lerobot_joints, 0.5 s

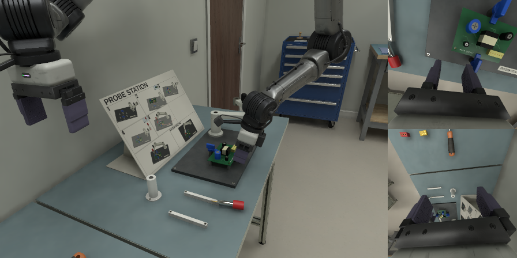R joints 48 25 -57 83 51 -95 44, 562 -163 345, 0 0 -100, 0 -100 0, 94. L joints -24 14 -31 99 12 -63 120, 161 97 83, 0 -26 -97, -100 -1 0, 45. Torso joints 732. Base. Camera 857 232 523, -83 -35 -44, -37 93 -4
{"right_j1.pos": 47.9, "right_j2.pos": 25.4, "right_j3.pos": -56.6, "right_j4.pos": 82.6, "right_j5.pos": 51.3, "right_j6.pos": -95.1, "right_j7.pos": 44.0, "right_grip.pos": 100, "left_j1.pos": -24.0, "left_j2.pos": 14.1, "left_j3.pos": -31.1, "left_j4.pos": 98.9, "left_j5.pos": 12.5, "left_j6.pos": -63.4, "left_j7.pos": 119.6, "left_grip.pos": 48, "t1.pos": 732.4, "forward.pos": 0.0, "left.pos": 0.0, "turn_left.pos": 0.0}

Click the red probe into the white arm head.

{"right_j1.pos": 47.9, "right_j2.pos": 25.4, "right_j3.pos": -56.6, "right_j4.pos": 82.6, "right_j5.pos": 51.3, "right_j6.pos": -95.1, "right_j7.pos": 44.0, "right_grip.pos": 100, "left_j1.pos": -16.2, "left_j2.pos": 19.0, "left_j3.pos": -26.8, "left_j4.pos": 90.7, "left_j5.pos": 46.5, "left_j6.pos": -52.1, "left_j7.pos": 105.6, "left_grip.pos": 49, "t1.pos": 732.5, "forward.pos": -0.1, "left.pos": 0.0, "turn_left.pos": 0.0}
